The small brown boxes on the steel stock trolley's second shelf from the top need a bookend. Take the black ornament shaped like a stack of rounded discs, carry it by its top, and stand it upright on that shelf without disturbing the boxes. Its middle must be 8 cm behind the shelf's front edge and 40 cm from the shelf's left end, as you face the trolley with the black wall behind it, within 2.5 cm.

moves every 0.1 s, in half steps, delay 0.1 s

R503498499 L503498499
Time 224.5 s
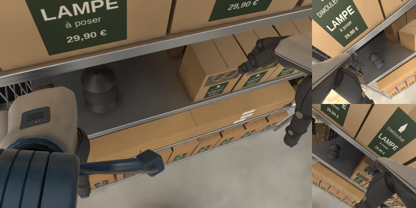C563 R565607306500600499464501593136t521485675i530648677m506649678r482650673l460647646e660589220 L474619285500600500535500406136t521515675i530352677m506351678r482350673l460353646e479582148

hold
Li501500500m501500500r500515502l500503502
Li503500500m502500500r501559491l502531509
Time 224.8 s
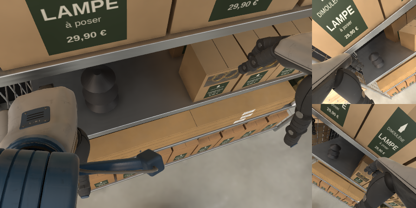C563 R565607306500600499464501593136t521485675i530648677m506649678r482650673l460647646e660589220 L474619285500600500535500406136t521515675i530352677m506351678r482351673l460353646e479582148

Lm503500500r502583458l509576494
Li502499500r503566425l510584453
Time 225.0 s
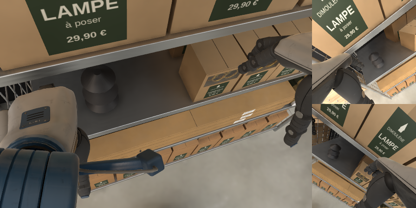C563 R565607306500600499464501593136t521485675i530648677m506649678r482650673l460647646e660589220 L474619285500600500535500406136t521515675i532352677m507351678r483397668l462378654e479582148

Lr502527438l506550436
Lr501504470l501511454
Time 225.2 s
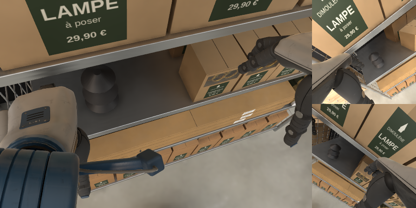C563 R565607306500600499464501593136t521485675i530648677m506649678r482650673l460647646e660589220 L474619285500600500535500406136t521516675i533351677m509351678r485443611l469444618e479582148

Lr501500493l500498481
Li501500500r500500497l501498493
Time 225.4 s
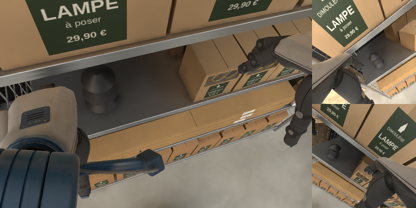C563 R565607306500600499464501593136t521485675i530648677m506649678r482650673l460647646e660589220 L474619285500600500535500406136t521516675i533352677m509351678r485443596l469446590e479582148

L503504499503496497500t500499500m500501500r500500498l501500497
L503514499509490491500i500501500l501499498
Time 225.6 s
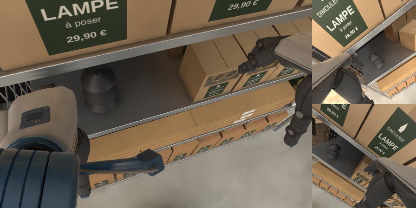C563 R565607306500600499464501593136t521485675i530648677m506649678r482650673l460647646e660589220 L474619285500600500535500406136t521516675i534353678m509351678r486443594l470445586e479582148

L502524501516484484500t500497501i500501500m500503500
L503530503522480480500
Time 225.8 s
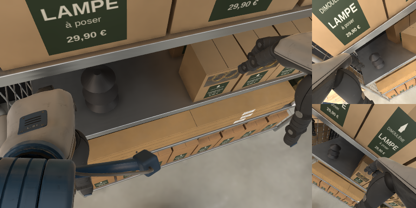C563 R565607307500600499464501593136t521485675i530648677m506649678r482650673l460647646e660589220 L474622285505600504540502408136t521515675i533356679m509352678r486443594l470445585e481582146

L504532506524478479500
L504534508524478479500t500498500i500494498
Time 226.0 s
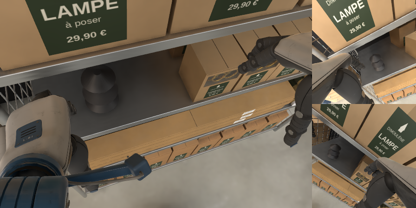C563 R565607306500600499464501593136t521485675i530648677m506649678r482650673l460647646e660589220 L474625287512598512547505412135t521513676i533359679m509354678r486443594l470444584e487581142

L503534509523478480500t500499500i500494498
L501534511523476480500t500495501i500497499m500503500r500500499l500500499
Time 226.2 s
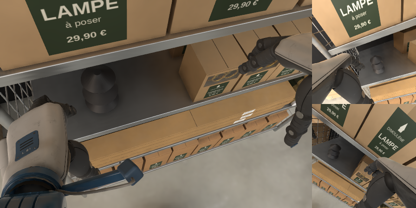C563 R565607306500600499464501593136t521485675i530648677m506649678r482650673l460647646e660589220 L475629288519596522554508416134t521511676i533358679m509354678r486443594l470444584e493580140

L502534513524476479500t500499500i501497499m500502500r500499500l500501500e546496488
L502532513524476479500t500498501i501496499m500501500e525494489
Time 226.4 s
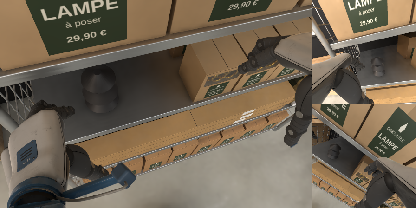C563 R565607306500600499464501593136t521485675i530648677m506649678r482650673l460647646e660589220 L475632290524592531562510422131t521509677i533359679m509356678r486443593l470444584e499580138

L501532515524476479500t500494501i500497499m500502500r500500499l500500499e518496491
L501530517524478479500t500499500i500496499r500500501l501500500e516500497
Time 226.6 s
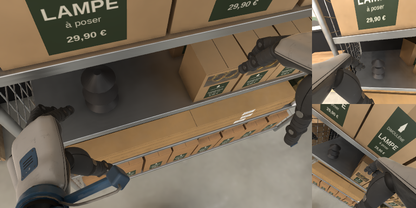C563 R565607307500600499464501593136t521485675i530648677m506649678r482650673l460647646e660589220 L475636293529587541569511429132t521509677i534357679m509356678r486443594l470445584e501580137

L501528517524478479500t500500499i500502499m500503500r500500501e526504504
L500528519522476478500t500501499r500500501e546508513
